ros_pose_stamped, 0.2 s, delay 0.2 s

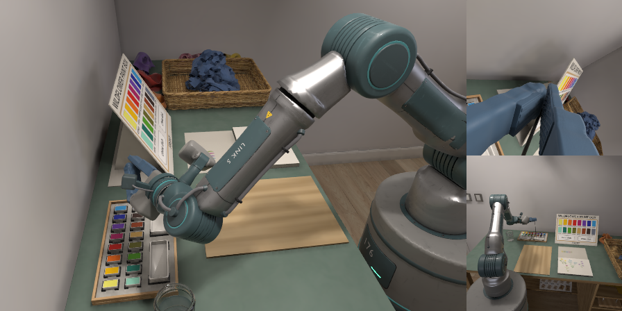R 742 -110 220, 45 -88 -12, -66 -42 63, 1. Base. Camera 654 554 671, -16 -82 -55, -98 17 4
pose: {position: {x: 0.7418, y: -0.1103, z: 0.2204}, orientation: {x: 0.733, y: -0.155, z: 0.416, w: 0.515}}
gripper: {position: 0.0009}
base: {forward: 0.0000, left: 0.0000, turn_left: 0.000}

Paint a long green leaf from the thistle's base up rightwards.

pose: {position: {x: 0.6783, y: -0.1926, z: 0.2203}, orientation: {x: 0.704, y: -0.245, z: 0.348, w: 0.568}}
gripper: {position: 0.0001}
base: {forward: 0.0001, left: 0.0000, turn_left: 0.000}
